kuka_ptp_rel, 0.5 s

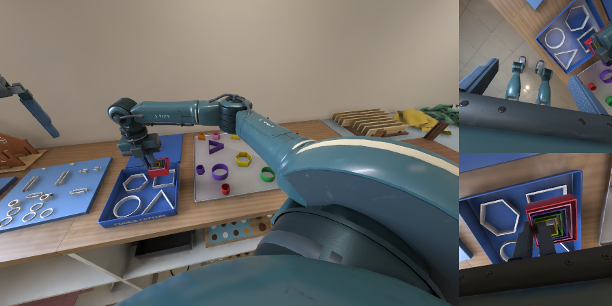R joints 85 25 -86 69 -95 91 -102, 567 -145 88, 0 -1 -100, -55 -83 1, 11. L joints 123 12 -104 65 -58 98 -129, 511 57 323, 0 0 -100, 0 -100 0, 110. Torso joints 392. Base. Head -46 40. Camera 89 -61 480, 53 -55 -64, -72 -70 0

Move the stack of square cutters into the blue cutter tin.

R: PTP_REL {A1 -2.37, A2 0.61, A3 -0.75, A4 0.83, A5 -1.38, A6 -2.86, A7 0.79}
R: GRIP(8.4)
